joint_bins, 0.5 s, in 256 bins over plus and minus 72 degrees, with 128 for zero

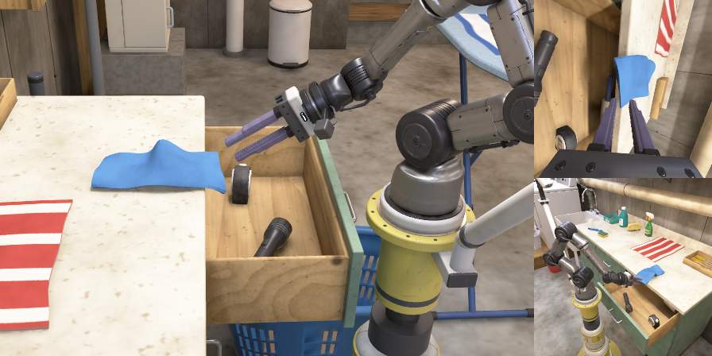R joints 54 -57 85 115 97 43 -45, 295 -126 931, 85 0 -53, 53 0 85, 22. Camera 346 891 1473, -9 -86 -51, -100 8 4

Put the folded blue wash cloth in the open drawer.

130 132 132 128 137 133 115 70
